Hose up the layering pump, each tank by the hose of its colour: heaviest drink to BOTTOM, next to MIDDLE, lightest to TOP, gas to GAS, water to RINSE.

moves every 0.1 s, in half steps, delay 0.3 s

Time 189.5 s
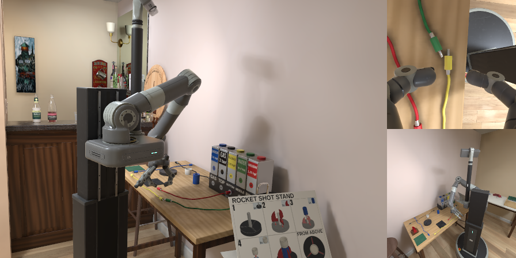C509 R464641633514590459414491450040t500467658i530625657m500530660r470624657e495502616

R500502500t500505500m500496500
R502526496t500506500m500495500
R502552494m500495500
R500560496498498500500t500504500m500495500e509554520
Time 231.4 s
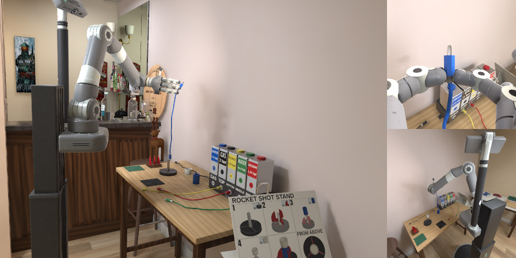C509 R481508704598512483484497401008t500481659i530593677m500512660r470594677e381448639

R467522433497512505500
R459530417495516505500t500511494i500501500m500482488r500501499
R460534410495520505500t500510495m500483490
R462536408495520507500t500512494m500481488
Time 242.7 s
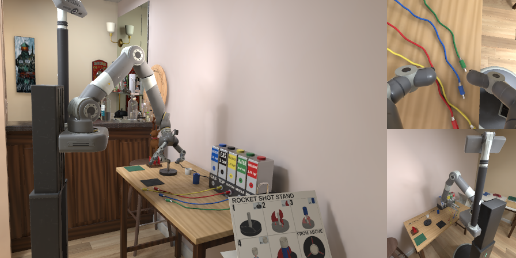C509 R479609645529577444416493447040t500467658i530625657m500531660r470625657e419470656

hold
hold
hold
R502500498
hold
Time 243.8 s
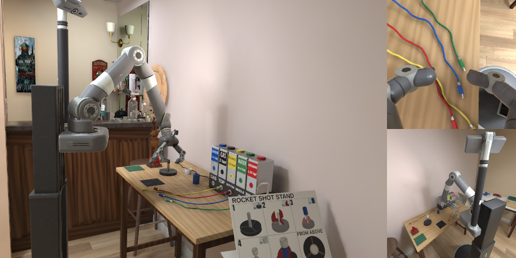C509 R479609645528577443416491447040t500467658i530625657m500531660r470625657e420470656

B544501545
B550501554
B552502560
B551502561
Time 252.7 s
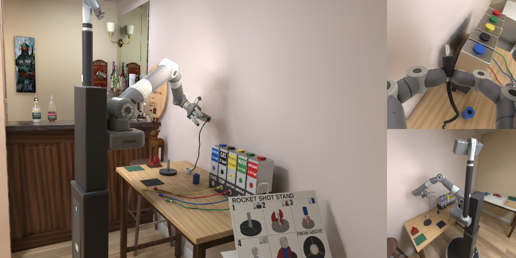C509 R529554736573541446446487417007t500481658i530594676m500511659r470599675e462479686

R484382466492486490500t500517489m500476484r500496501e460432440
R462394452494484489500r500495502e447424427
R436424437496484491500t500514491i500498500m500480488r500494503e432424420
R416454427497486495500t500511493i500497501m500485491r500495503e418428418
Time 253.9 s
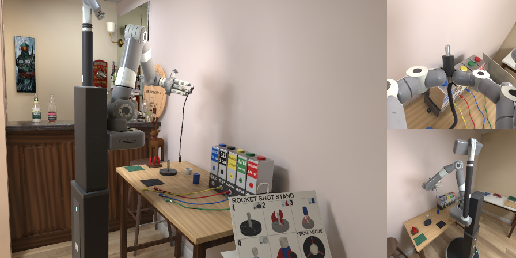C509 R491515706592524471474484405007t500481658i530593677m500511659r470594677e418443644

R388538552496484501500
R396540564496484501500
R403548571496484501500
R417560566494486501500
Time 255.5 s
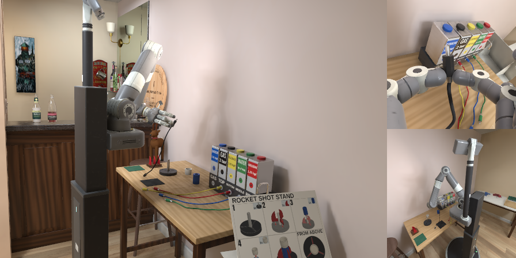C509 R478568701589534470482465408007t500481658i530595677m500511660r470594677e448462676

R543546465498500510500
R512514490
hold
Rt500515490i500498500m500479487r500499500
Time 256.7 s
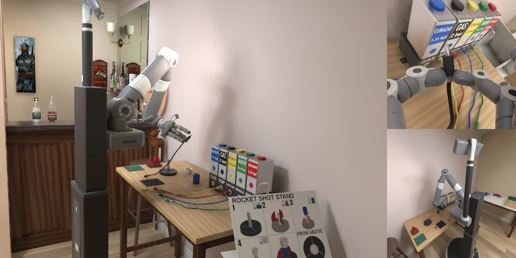C509 R496585687584542465483460410008t500481658i530591678m500511660r470591678e464469671

R512514490500498502500
R538550469496494509500e551530479
R559582454495490515500e580554464
R562598451495484517500t500510493i500501500m500486492r500501500e588564453
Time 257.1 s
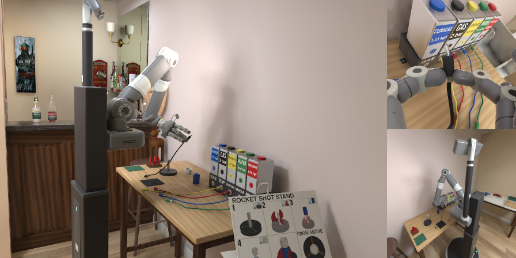C509 R496585687584542466483460410008t500481658i530593677m500511660r470593677e465470671

R551602455494478519500t500512492m500483490e586570445
R540604461494474519500t500514491m500481488e583576438
R537606466494470519500t500515490m500478486e575578435
R538608470494468519500t500517489m500476484e564578431
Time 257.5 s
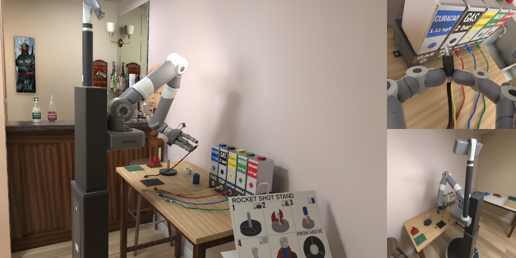C509 R509603678582549471495455411007t500481658i530595676m500511660r470594676e483483662

R537608474493468517500t500518488m500475483e555578433
R538610481493468517500t500520488m500473482e546578437
R541604487493474515500e535570452
R537586497496482509500
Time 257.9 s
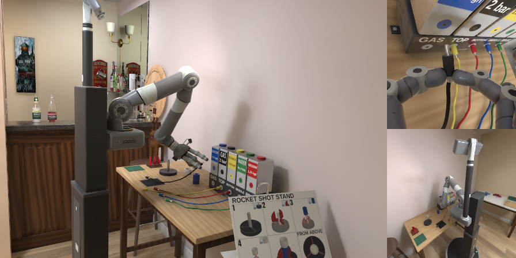C509 R517627672579559484520450416007t500481657i530595676m500511660r470595677e498501649

R528558503499488506500
R513526505
R504506501
Rt500518488i500499500
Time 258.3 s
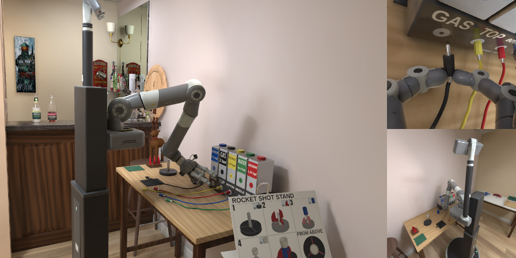C509 R526648670576565494538449423007t500482658i530595676m500512660r470595677e504515644

Rt500515490i500498501m500477487r500498500
R506500503497502504500t500517489i500499500m500474484r500499500
R521504508494510509500t500519487m500472481
R530504512494514511500
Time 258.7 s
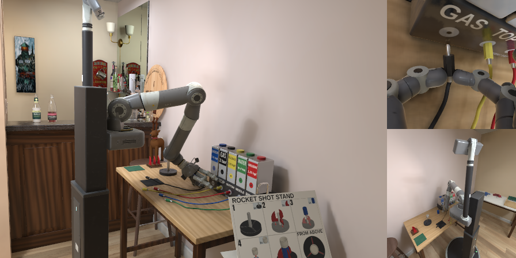C509 R527650670575566495539449423007t500482658i530594677m500512660r470595677e504515643

R522502512497508507500i500501499r500501500
R511496508
R501492504t500517489i500500501m500475485r500499500
R499490506500502500500t500514491i500497502m500480489r500497501
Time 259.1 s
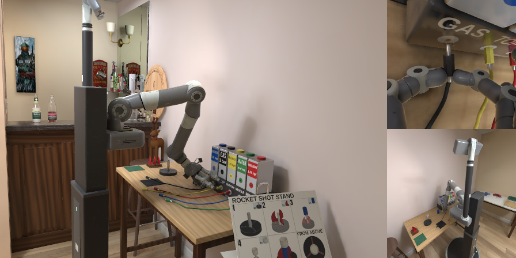C509 R531650672571569487537449422007t500481658i530593677m500512660r470593677e503512646

R499490508i500498501m500480488r500498501
R498488510t500516489i500499500m500477486r500501500
R502486511t500518488i500502499m500474483e499494496
R504488511503498496500t500520486m500472481e498500498
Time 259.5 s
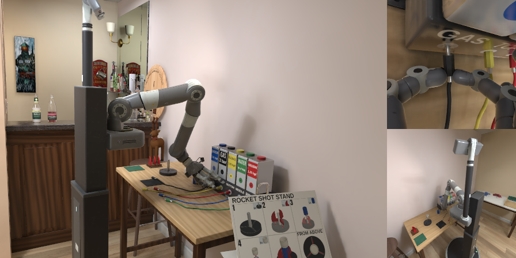C509 R531650673570570486536449422007t500481658i530593677m500511661r470592677e502511646

R506492509506494489500r500501499e502510500
R507496505508488481500e506522499
R507496503511484476500e511534494
R504498501513484474500
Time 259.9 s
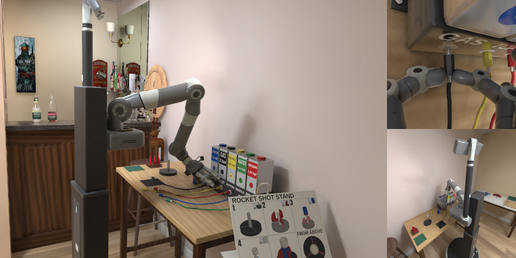C509 R531648674571569487536449422008t500481659i530594677m500512661r470593677e502511646

R502498500515484474500
R502500500515484474500
R504498501513484476500
R504498501513484476500
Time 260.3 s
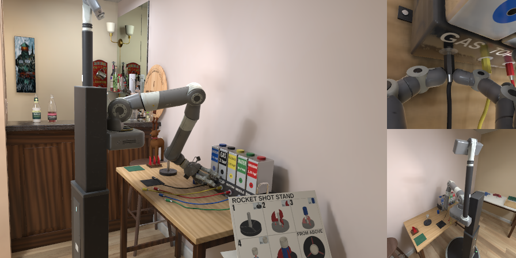C509 R531647674581559499536449422008t500481659i530594677m500512661r470594676e504517645

R504498503513484476500
R504500503512488480500m500471479
R504500503506494489500
hold
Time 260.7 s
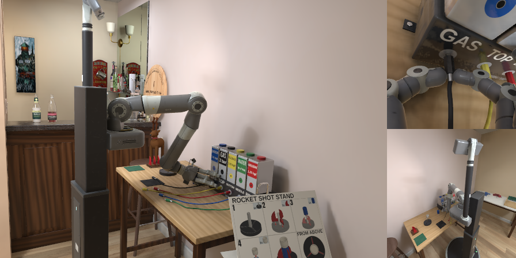C509 R531647674590541516537451421008t500481658i530594677m500512661r470594676e507531640

hold
R505498507
R506500509
R510498512
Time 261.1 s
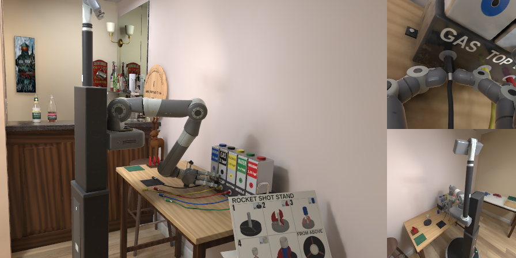C509 R531647674591535521537451421008t500481658i530594677m500512661r470594676e507535638

R515498515
R517498515
R518498513t500519488m500470478
hold
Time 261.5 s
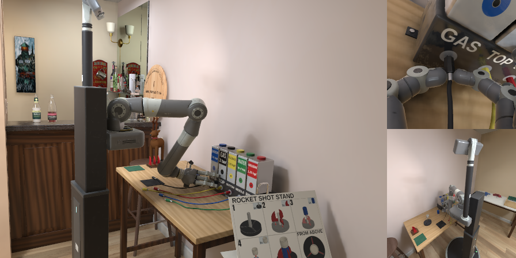C509 R532647675591535521537451421008t500481658i530594677m500512661r470594676e507535639

hold
R510498510
hold
hold
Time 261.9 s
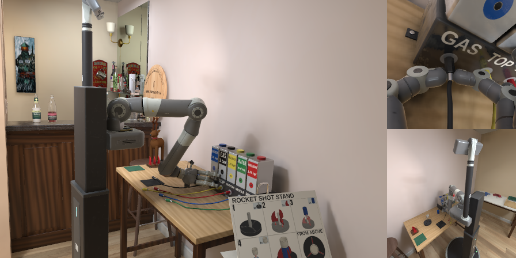C509 R533647676591535521537451421008t500481658i530594677m500513661r470594676e507534639

R503498507t500510495m500483491
R497498504t500499500m500499500
R496498501t500498500m500501500
R494494501500498500500t500497500m500503500
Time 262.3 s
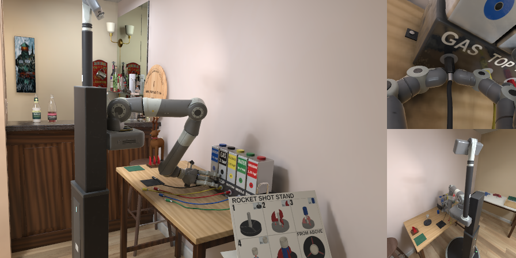C509 R533647675591534521537451421008t500481658i530594677m500512661r470594676e507535639

R489476496502496502500t500496500m500504500
R482454488501492506500t500492500i500509496m500510500r500509496
R471434491502482513500t500486500i500517491m500517499r500516491e489402470
R464426497504472521500t500490500i500521488m500514499r500517491e477374447
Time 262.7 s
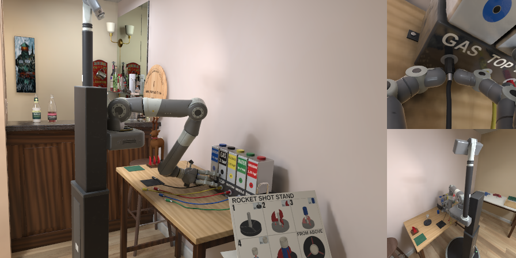C509 R531646676591534523538451421011t500479658i530594677m500514661r470594676e507535639

R465428504503468525500i500520487r500516490e462362442
R468436510503466527500i500514490r500513491e448360452
R469446515503466529500i500510492r500512491e438368460
R469452515501466529500r500509493e431378479
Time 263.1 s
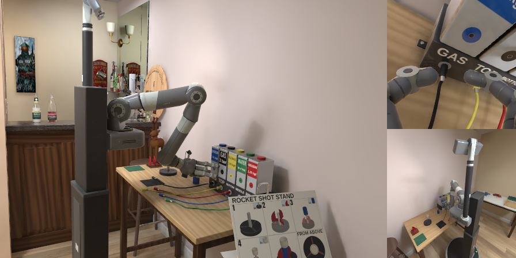C509 R524630675580546539558460429038t500468658i530614666m500529660r470611667e502507629

R473456513499466526500i500503497r500506495
R475460516497468526500
R477464516497472526500i500501499
R479466514497474526500i500504497
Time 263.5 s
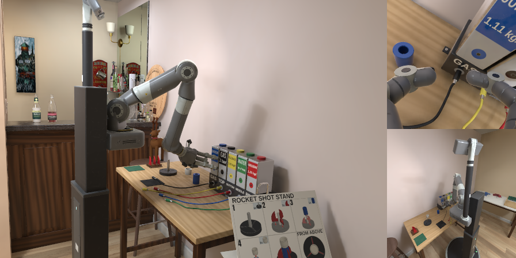C509 R518620678561558555578472443040t500467658i530623658m500530660r470623659e492487624

R485472515496476522500i500502498
R492480513495480515500i500502498
R498486512497484507500
R502492513498486502500i500497503
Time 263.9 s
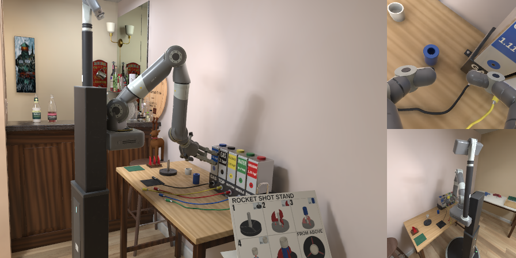C509 R511612681536569563591489460040t500467658i530627655m500530660r470624657e476468622

Ri500496504
Ri500495505
Ri500495504
Ri500493506 B495500498
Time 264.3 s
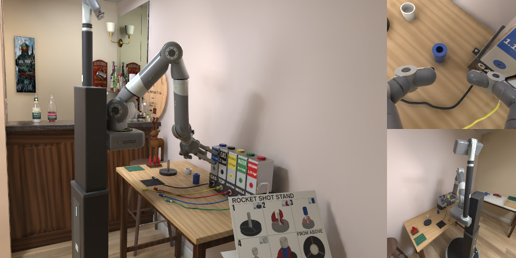C509 R510611680531570564593494463040t500467658i530629653m500530660r470624657e474466620

B483500494
Ri500493506 B469500489
Ri500499500 B456501484
Ri500506495 B447501479
Ri500508493 B443501479
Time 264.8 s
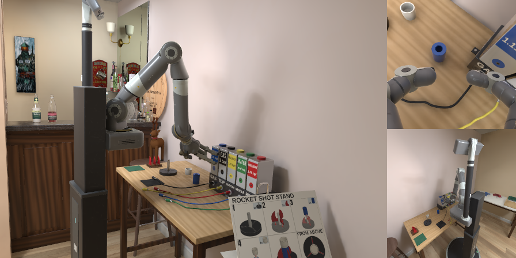C509 R508611678530570564593493464040t500467658i530620661m500530660r470624657e468466615

Ri500508493 B443501479
B447501480
Ri500505496 B455501483
B467501488
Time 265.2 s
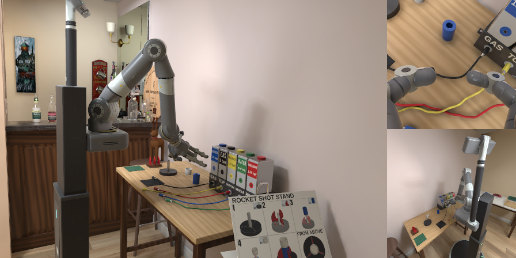C509 R491610658533571563592492461040t500467658i530621661m500530660r470624657e447466598

Ri500503497 B481500494
Ri500501499
hold
hold
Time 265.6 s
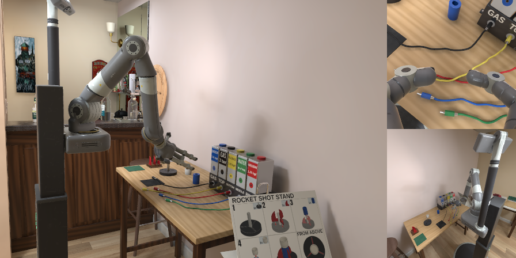C509 R478610644536570561590492456040t500467658i530625657m500530660r470624657e434466587

hold
hold
hold
hold
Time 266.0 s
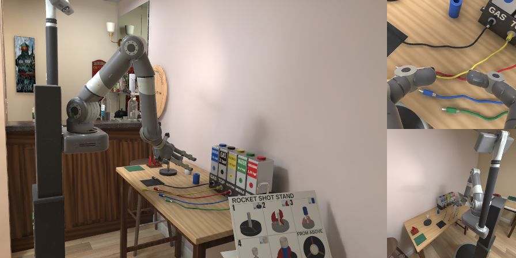C509 R478611644536571561590492456040t500467658i530625656m500530660r470624657e434466587

hold
R494506500496488498500
R486514501490476495500
R480522503486462493500
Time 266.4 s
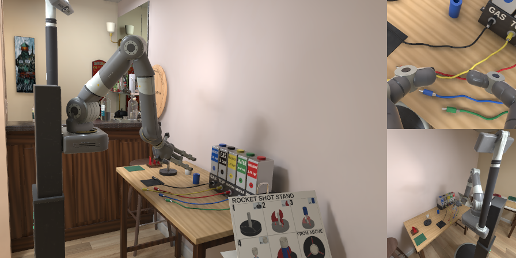C509 R478610644536571561590492456040t500467658i530625656m500530660r470624657e434466587

R476528504485450491500
R476532502483446491500
R478534501483446491500
R482534503484444493500
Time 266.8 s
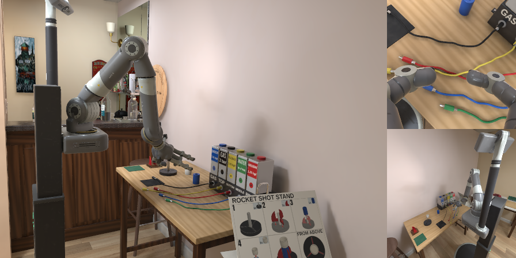C509 R474614644526574562596485479040t500467658i530625657m500530660r470624657e436468588

R484536501484444495500
R490538499484446497500
R494540500482446501500
R500548498478446505500
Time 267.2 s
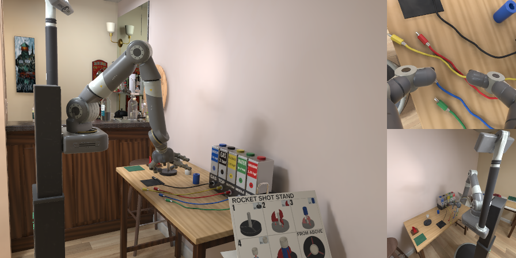C509 R469622645504580560595478523040t500467658i530625657m500530660r470625657e442472595

R502556496476448504500
R504560498480460503500
R502556500486476501500
R500534498494488500500
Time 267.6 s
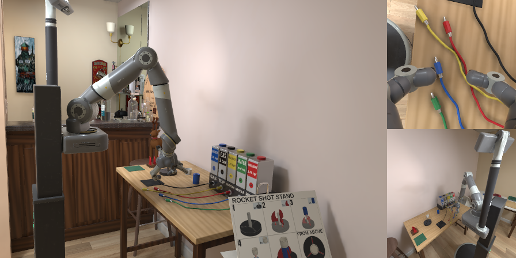C509 R467632643482587545577484562040t500467658i530625657m500530660r470625657e449480611

hold
hold
hold
hold
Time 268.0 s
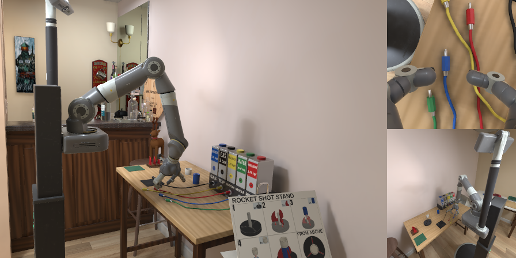C509 R468642643474590534565490575040t500467658i530625657m500530660r470625657e452486618

hold
R498500502
hold
hold
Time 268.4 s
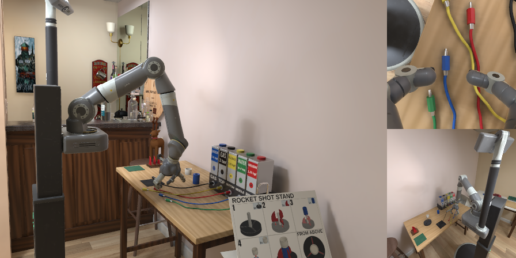C509 R468642643475590534565490575040t500467658i530625657m500530660r470625657e452486618

hold
R496528498t500506500m500495500
R496556496498500500500
R498564498m500495500
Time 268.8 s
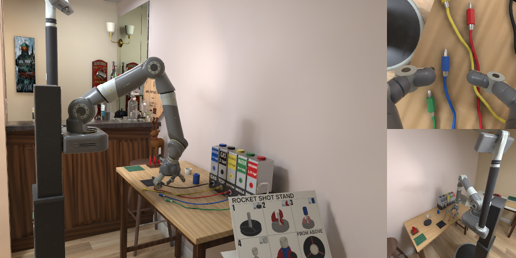C509 R467642643475590534565490575040t500467658i530625657m500530660r470625657e452486618

R500552500t500503500m500495500e525544490
R498534498t500502500m500495500e517530487
R500518498t500502500m500495500
R500510500t500503500m500495500
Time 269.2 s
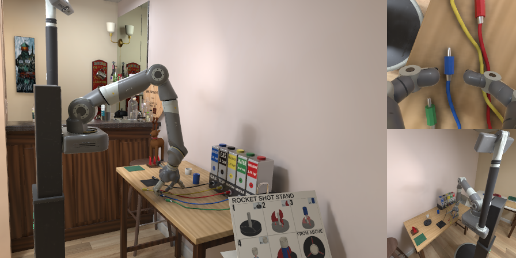C509 R467654643474591533565491575029t500473658i530625657m500525660r470625657e458496618

Rt500503500m500495500
Rt500503501m500495500
Rt500503501m500495500
Rt500503501m500495500
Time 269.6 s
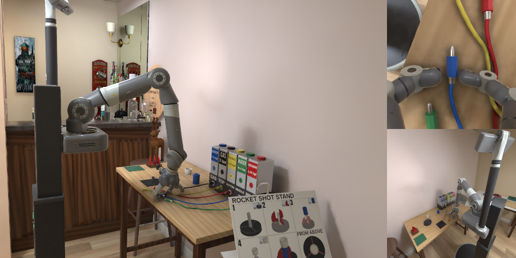C509 R466656642474591533565491575021t500475657i530625657m500519660r470625657e459498617

Rt500504501m500495500
Rt500504501m500495500
Rt500504501m500498500
Rt500505498i500497503m500490494r500497503
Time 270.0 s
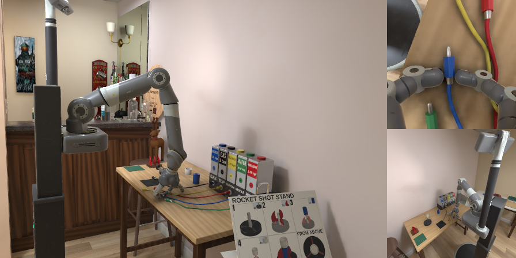C509 R467656642474591533565491575013t500478657i530625657m500514660r470625657e459498618

Rt500511493i500493506m500480486r500493506
Rt500516489i500493506m500472479r500493506
Rt500516490i500492506m500474481r500492506
R502498502502500500500t500518490i500492506m500472481r500492506
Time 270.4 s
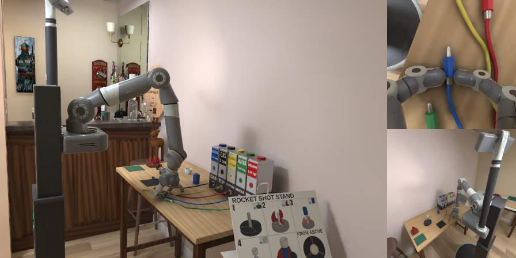C509 R467656642474591533565491575009t500480657i530623659m500512659r470622659e459498618

R506478504504506504500i500492506r500492506
R511454509505514508500i500492505r500492506
R525440522507530512500t500517490i500492505m500474482r500492505
R540438537509548515500t500514492i500492505m500479486r500492505
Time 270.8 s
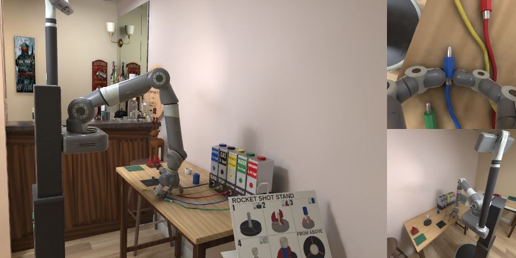C509 R467655643474590535567491574008t500480657i530613666m500511660r470614665e458497617

R547450545509558515500t500515491i500492505m500476484r500492505
R547464547507560514500t500517490i500492505m500474482r500492505e496486476
R547474547507560512500t500518489i500494503m500473480r500493504
R549478545509562509500i500497501
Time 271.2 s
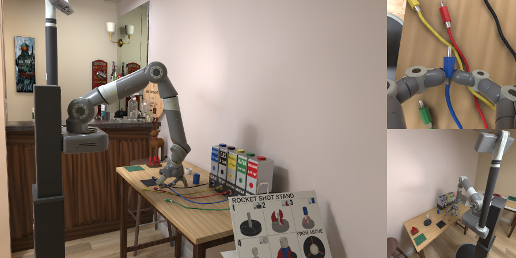C509 R475642650479586547588495547008t500480657i530604672m500511660r470605671e455490614

R549480543510562507500
R550478539510560503500i500498501
R548476533510556501500i500497501r500498500
R544478525510552499500
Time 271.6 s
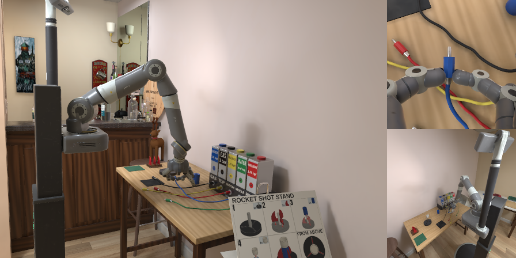C509 R486637661497582558600502502008t500480657i530598675m500511660r470599675e454488610

R539480519508544495500
R533482512506536494500i500499500r500498501
R533482510504534494500
R534482508503534492500
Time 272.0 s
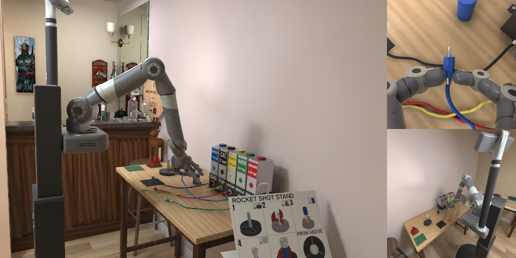C509 R496632667518578560594503467008t500480657i530595676m500511660r470596675e454486605

R536482506503534490500
R538480502503536490500
R540480501499538490500
R546480503497540490500
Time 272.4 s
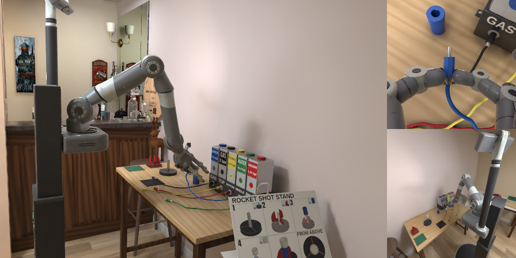C509 R505627669539574554581501441008t500480657i530594676m500511660r470595676e451483610

R556488508493542492500
R563500510488542497500
R553512515486530505500
R537520516487516509500
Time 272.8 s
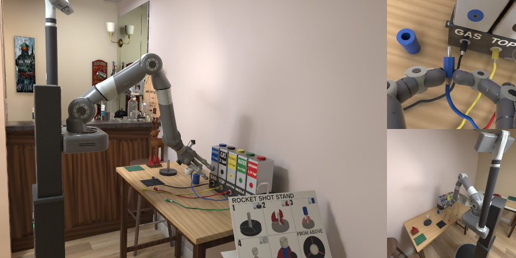C509 R516623669558572539560495420008t500480657i530594676m500511660r470595676e447481626

R519514509492506505500
hold
Rt500517490m500474483r500499500
Rt500514492i500497502m500479487r500496501
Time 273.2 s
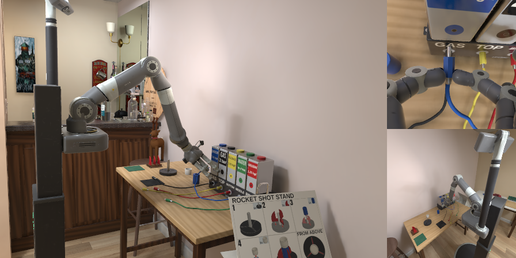C509 R525627672559577524548492412008t500480657i530594676m500511660r470595676e444484639

R504500500500502500500t500510494i500494503m500484491r500494502
R522500505498506504500t500508495i500496502m500487492r500497501
R535498510495510508500i500499500r500501500
R531496514498508506500t500509495i500503499m500486492r500503499
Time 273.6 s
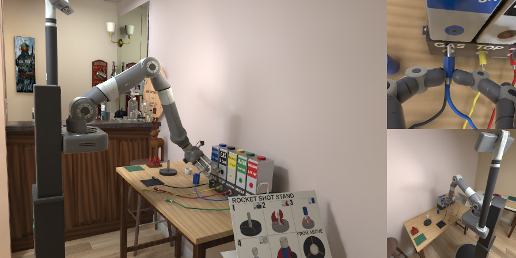C509 R525627672559577524547491412008t500480658i530593677m500511660r470592677e444484640

R517496509498504504500t500511494i500504498m500483490r500503499
R506492502498504504500t500509495i500502499m500487493
R504488500498506506500i500501499
R506488502496506506500t500511494m500484491r500501500
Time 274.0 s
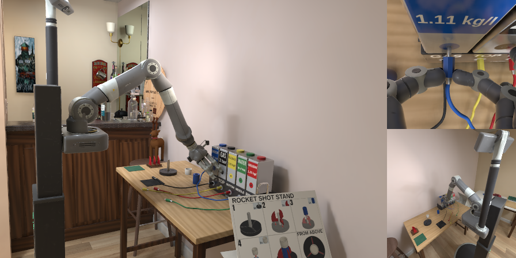C509 R531626674556580519543491410008t500480658i530593677m500511660r470592677e443487644

R508488503t500512493i500501500m500482489
R508490503502502494500t500514492m500479487
R508494501507500484500t500516490i500501500m500476484r500501500
R506498498512498477500t500518489m500474482e509506491
